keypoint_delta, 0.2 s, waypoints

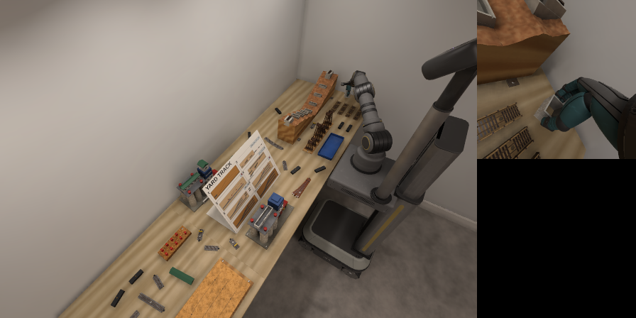R 674 1020 1422, 0 100 0, 25 0 97, 35, tips 13 14 104, 17 62 106, 3 62 105. Base. Camera 1091, -6 76 65, 100 8 0

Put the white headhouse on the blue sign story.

R457464463508500512493500485t501512498i500492499m500496499 B500500500
